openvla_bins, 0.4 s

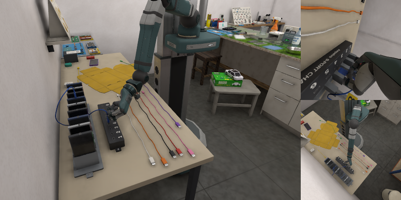R -188 69 801, -87 49 6, 27 56 -78, 0, tips 17 37 108, 19 51 109, 7 45 63. Base. Camera 556, 0 -86 -51

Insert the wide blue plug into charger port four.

128 133 131 128 128 128 0 128 128 128 128 128 128 128 128 128 128 128 128
